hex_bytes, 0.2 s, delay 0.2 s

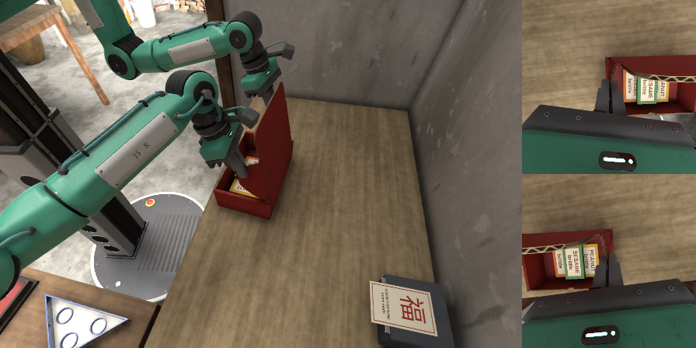R -56 453 374, 35 93 -9, -20 -2 -98, 2. L 22 452 593, 33 93 -14, -49 4 -87, 2. Base. Camera 633, -3 78 63, 100 3 0

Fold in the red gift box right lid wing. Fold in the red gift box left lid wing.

7227FE8528219D083FFF571D80A8507F49BF7ADFFF800800800
